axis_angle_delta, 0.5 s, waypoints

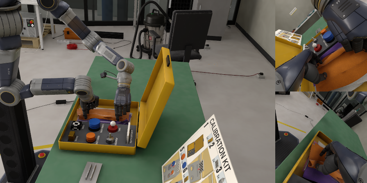R 326 -81 27, 0 -5 -100, -4 100 -5, 17, tips 15 24 124, 15 69 125, 6 44 74, -10 41 66, -22 39 60. L 479 -77 29, 1 -6 -100, -4 100 -6, 20, tips 15 -23 124, 15 -71 126, 6 -43 74, -10 -41 66, -21 -39 59. Base. Camera 629 -1108 771, -6 86 -50, 99 10 6

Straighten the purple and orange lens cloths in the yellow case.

right position: -0.1 0.0 -0.2; rotation: -1.00 0.01 0.01 0.7; gripper: 0.3; thumb: 0.1 0.9 -0.2; index: 0.1 -0.8 -0.2; middle: 0.0 0.0 -0.2; ring: 0.0 0.0 -0.2; little: 0.1 0.0 -0.2
left position: 0.0 0.0 -0.2; rotation: -0.99 0.16 0.00 1.8; gripper: 2.2; thumb: 0.0 0.1 0.1; index: -0.1 -0.2 0.0; middle: 0.0 0.0 0.0; ring: 0.0 0.0 0.0; little: 0.0 0.0 0.0
base: 0.0 0.0 0.0
